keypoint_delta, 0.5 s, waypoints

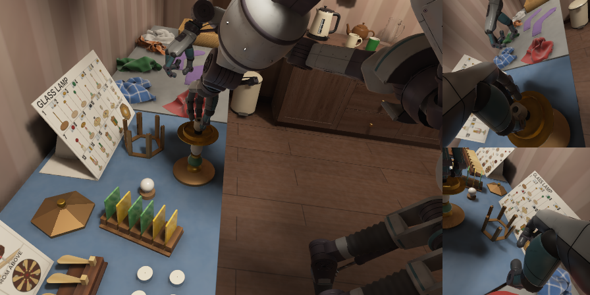R -97 514 1086, 4 100 -4, -75 0 -66, 16, tips 24 33 134, 25 83 136, 9 54 93. L 1 507 780, -4 100 -1, 47 1 -88, 35, tips 22 -30 153, 34 -85 154, 9 -85 154. Base. Camera 1481, 8 61 79, 99 -14 0

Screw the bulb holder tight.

R501501500500500503494499497t500500500i500500500m500500500 L498501497514500499504502506t500501498i500496500m500496500 B500500500
